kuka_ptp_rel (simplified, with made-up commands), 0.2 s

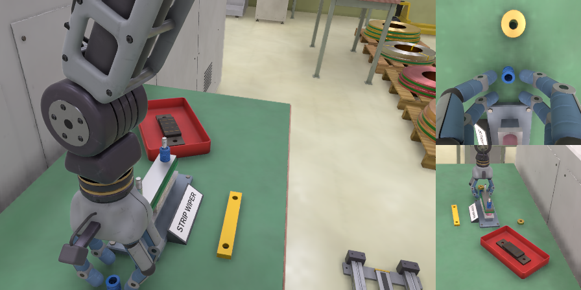R joints 12 29 124 1 27 -13, 746 -94 22, 1 0 -100, 100 -1 1, 31, tips 19 -23 146, 18 23 146, -18 23 146, -18 -24 147. Torso joints 340. Base. Camera 578 185 433, 12 -83 -54, -98 -19 6

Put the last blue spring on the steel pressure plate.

PTP_REL {A1 0.07, A2 0.04, A3 0.01, A4 0.00, A5 -0.04, A6 -0.08}
GRIP(28.3)
SET_thumb({thumb_x 0.0, thumb_y 2.8, thumb_z 0.0})
SET_index({index_x 0.0, index_y -2.0, index_z 0.6})
SET_middle({middle_x 0.0, middle_y -3.1, middle_z 0.0})
SET_ring({ring_x 0.0, ring_y 3.9, ring_z -1.0})
